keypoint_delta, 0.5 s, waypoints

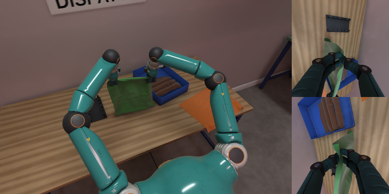R 26 692 814, -12 93 34, 34 36 -87, 0, tips 0 -7 147, 12 7 147, -12 6 149. L -178 642 732, -15 90 40, -34 -43 84, 0, tips 0 6 145, 12 -2 146, -12 -2 146. Base. Camera 977, 1 72 69, 100 -1 0

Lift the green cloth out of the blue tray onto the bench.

R542624398519520444520510441t500516492i500489495m500487494 L540621399522525446523515443t500489495i500508496m500508496 B500500500
